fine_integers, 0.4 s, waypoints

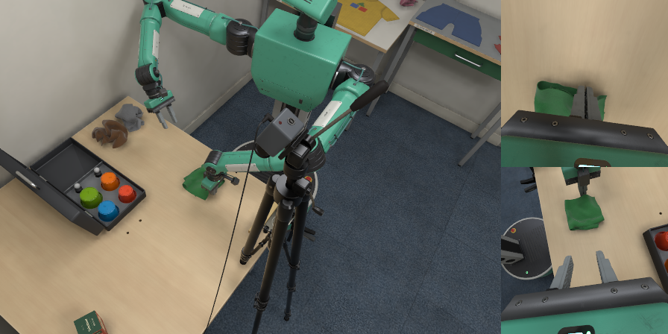R 422 -377 212, 19 54 -82, 96 -27 4, 40. L 522 -113 31, 0 0 -100, 99 -16 0, 2. Base. Camera 1292 260 1418, -56 -17 -81, -43 90 11
42174,-37709,21237,-21559,-16613,-7131,4015,52162,-11302,3072,-23933,-20288,29,200,0,0,0

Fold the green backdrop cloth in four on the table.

42176,-37714,21224,-21560,-16613,-7130,4015,52186,-11106,3300,-23933,-20286,30,0,5,-4,2
